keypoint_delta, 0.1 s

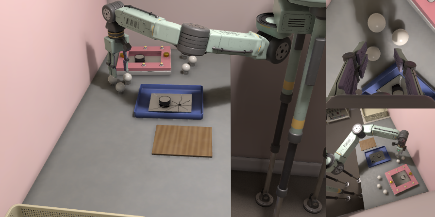R -191 768 1395, 0 100 0, 78 0 63, 51. Base. Camera 860, -1 57 82, 100 2 0

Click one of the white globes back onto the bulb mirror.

R501503480521501483478501519 B500500500
